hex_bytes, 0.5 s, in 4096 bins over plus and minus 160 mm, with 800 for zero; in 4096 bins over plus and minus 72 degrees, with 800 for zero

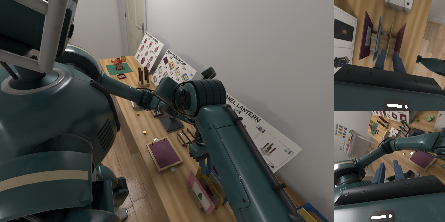R 15 277 372, -28 60 75, 82 55 -13, 24. L 192 552 303, 21 91 -36, -89 3 -45, 22. Base. Camera 714, 4 66 75, 100 -7 0

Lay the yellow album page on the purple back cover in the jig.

800800800800800800C848347DDB7780280C7F3CDD800800800
